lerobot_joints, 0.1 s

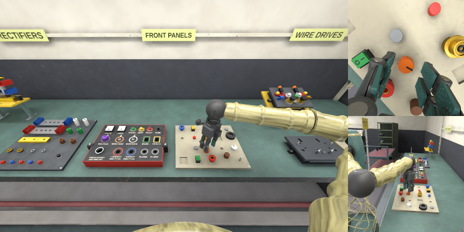R joints 90 69 87 128 -92 -87 32, 558 -295 869, 0 0 -100, 47 -88 0, 48. Torso joints 575. Base. Head -12 38. Camera 123 -19 1439, 77 -16 -61, -21 -98 0
{"j1.pos": 89.7, "j2.pos": 68.5, "j3.pos": 86.5, "j4.pos": 128.4, "j5.pos": -92.0, "j6.pos": -87.1, "j7.pos": 32.2, "grip.pos": 43, "t1.pos": 575.4, "forward.pos": 0.0, "left.pos": 0.0, "turn_left.pos": 0.0, "pan.pos": -12.0, "tilt.pos": 38.3}

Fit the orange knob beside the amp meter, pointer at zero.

{"j1.pos": 89.6, "j2.pos": 68.5, "j3.pos": 86.3, "j4.pos": 128.4, "j5.pos": -92.3, "j6.pos": -86.9, "j7.pos": 32.2, "grip.pos": 43, "t1.pos": 575.3, "forward.pos": 0.1, "left.pos": -0.1, "turn_left.pos": 0.0, "pan.pos": -11.9, "tilt.pos": 38.3}
